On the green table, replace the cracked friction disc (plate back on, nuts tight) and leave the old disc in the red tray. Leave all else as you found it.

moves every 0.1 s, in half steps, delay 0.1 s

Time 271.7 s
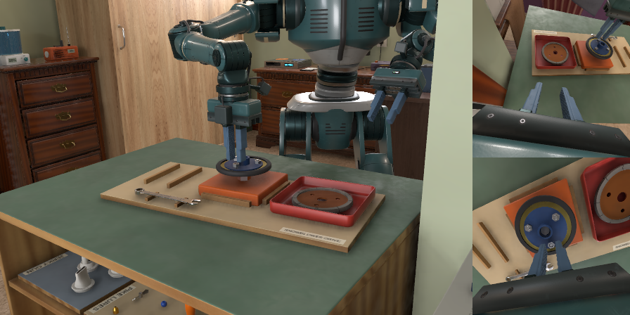C517 R496575496500600500585500447018e466515565 L577560515450571450430500571036e676537560

R500508500500412500500
R500520500500446500500
R500522500500476500500
hold
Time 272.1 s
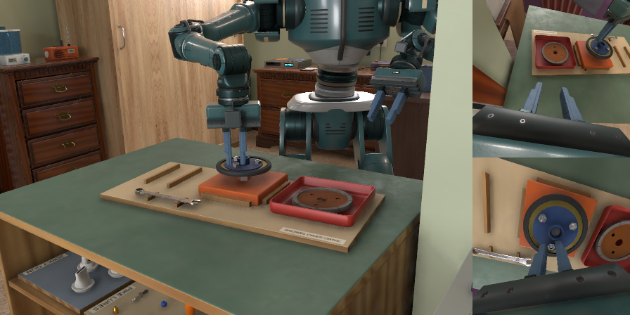C517 R496577497500600500600500499018e466514565 L577560515450571450430500571036e676537560

R500502500
R500500500500500500489
hold
hold
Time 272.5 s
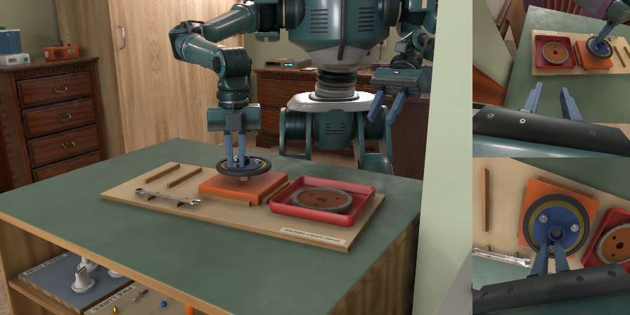C517 R496578496499600500600501500013e466515565 L577560515450571450430500571036e676537560

hold
R500500500500508500500
R500500500500548500500
R500500500500588500500
